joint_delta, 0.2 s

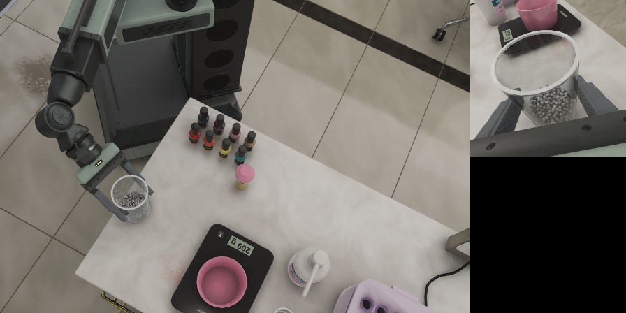R joints -62 68 53 -66 -73, 210 701 860, -45 71 -55, 84 54 0, 74. Torso joints 500. Camera 178 1053 1926, -20 -35 -92, -95 30 9

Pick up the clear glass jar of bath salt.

R505498525501489494
